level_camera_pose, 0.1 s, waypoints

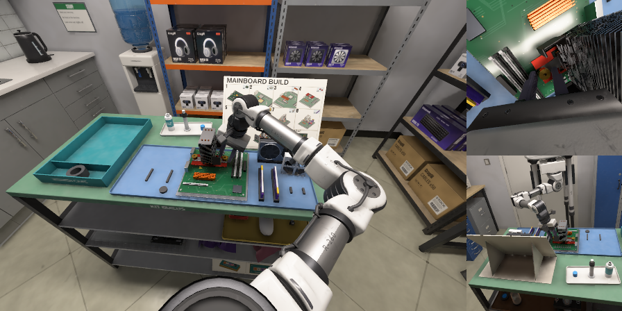R -29 480 512, -29 96 2, -90 -28 34, 29. Base. Head -11 43. Camera 539, 0 68 73, 100 0 0
R493620378471596502410472534029 B500500500 E500500

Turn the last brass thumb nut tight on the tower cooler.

R493620378471596502404471505028 E504499
